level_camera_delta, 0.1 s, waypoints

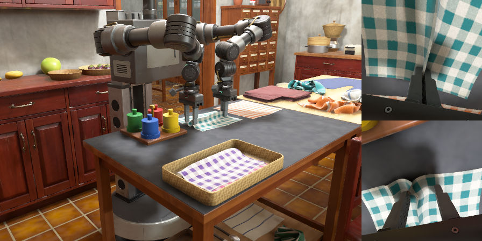R 40 401 1267, 0 100 0, -61 0 79, 42. L 198 405 1379, 0 100 0, -61 0 79, 2. Base. Camera 418, 0 30 95, 100 1 0

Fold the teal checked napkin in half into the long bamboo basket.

R506502500500500500500 L500502500500500500502 B500500500
